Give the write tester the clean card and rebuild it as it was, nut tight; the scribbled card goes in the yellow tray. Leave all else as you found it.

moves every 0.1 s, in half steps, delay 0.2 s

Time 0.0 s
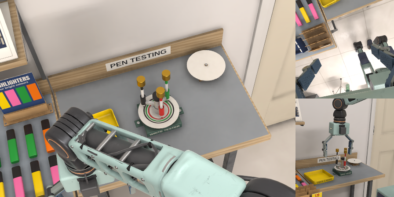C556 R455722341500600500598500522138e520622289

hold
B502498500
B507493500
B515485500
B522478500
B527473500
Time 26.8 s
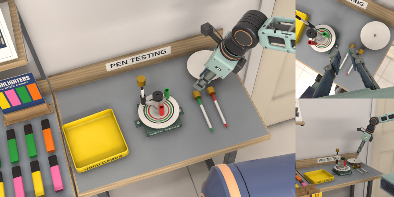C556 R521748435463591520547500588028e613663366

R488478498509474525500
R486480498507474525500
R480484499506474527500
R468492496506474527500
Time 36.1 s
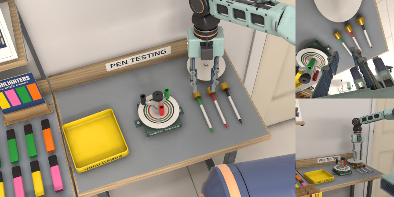C556 R519757437500598479600499495040e573662387

R419462475516530498503
R419470475514528498500
R424476477513526496500
R440484482511520495500
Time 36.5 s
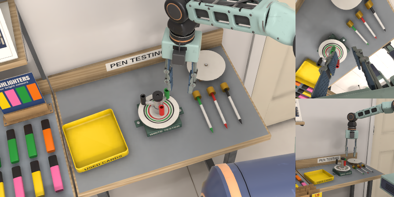C556 R501749431498600492596500472047e564651380

R459490488508512499500
R482496496504506501500
hold
R500500500
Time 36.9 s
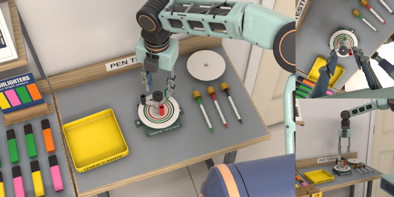C556 R489745428500600500592500460047e556648378

R500498500500500500500
R500502500
R500520502e503512510
R502536502
R502540502
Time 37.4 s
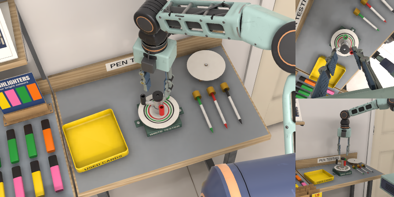C556 R489746428500600500592500460047e556649378

R500532500
R500518500
hold
hold
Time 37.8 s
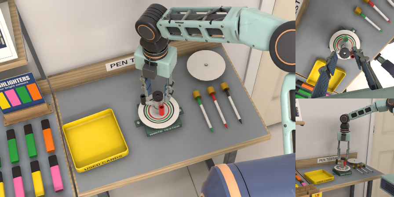C556 R489754428500600500592500460047e556651380

R498500500500500500471
hold
R500500500
hold
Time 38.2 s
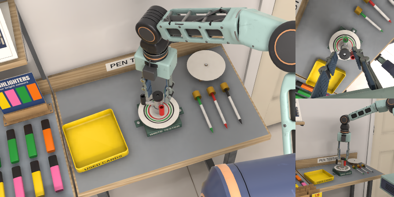C556 R489754428500600500592500460039e556651380

hold
hold
hold
hold
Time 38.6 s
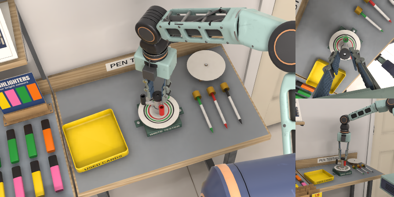C556 R489754428500600500592500460031e556651380

R500500500500456500500
R500500500500414500500e522520517
R502500500500396500500
R502500500500398500500
